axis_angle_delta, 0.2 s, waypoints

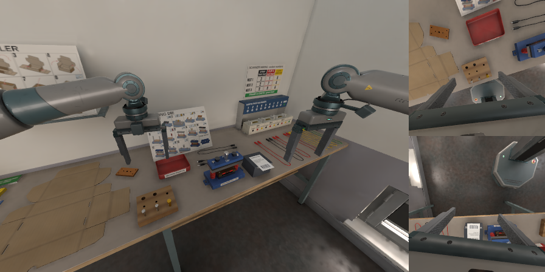R 440 -469 1066, 0 0 -100, 0 100 0, 128. L 587 88 1046, 0 0 -100, 0 -100 0, 128. Base. Camera 142 -23 1376, 84 -20 -50, -24 -97 0

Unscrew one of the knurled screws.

right position: 0.0 0.0 0.0; rotation: -0.27 -0.95 0.12 0.1
left position: 0.0 0.0 0.0; rotation: -0.49 -0.87 -0.01 0.1
base: 3.8 -3.9 3.2
